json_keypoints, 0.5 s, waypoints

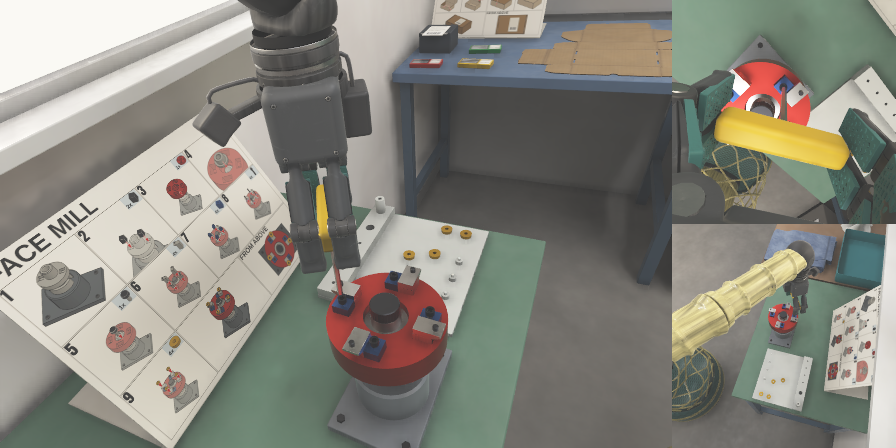R 790 134 272, 1 0 -100, 33 -94 0, 82. Base. Camera 658 434 522, 30 -73 -61, -95 -28 -14
{"arm": {"points": [789.7, 134.4, 391.8, 773.5, 182.4, 271.6, 807.2, 85.6, 272.1]}, "base": [0.0, 0.0, 0.000]}

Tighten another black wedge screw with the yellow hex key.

{"arm": {"points": [789.2, 135.3, 390.2, 743.6, 141.5, 270.1, 835.3, 128.3, 270.3]}}
